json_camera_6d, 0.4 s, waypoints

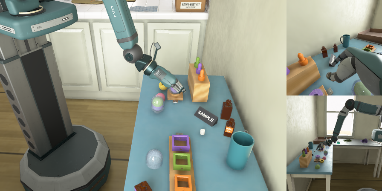R 151 -31 950, 63 41 66, 44 51 -74, 16, tips 15 24 124, 15 67 125, 6 44 74. Camera 617, -2 -82 -57
{"arm": {"position": [0.151, -0.031, 0.950], "rotation": [0.637, -0.758, -0.143, 0.443, 0.511, -0.737], "gripper": 0.016, "thumb": [0.015, 0.024, 0.124], "index": [0.015, 0.067, 0.125], "middle": [0.006, 0.044, 0.074]}}

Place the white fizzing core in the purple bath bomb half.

{"arm": {"position": [0.169, 0.077, 0.833], "rotation": [0.684, -0.685, -0.251, 0.259, 0.550, -0.794], "gripper": 0.014, "thumb": [0.015, 0.026, 0.124], "index": [0.015, 0.067, 0.125], "middle": [0.006, 0.044, 0.074]}}
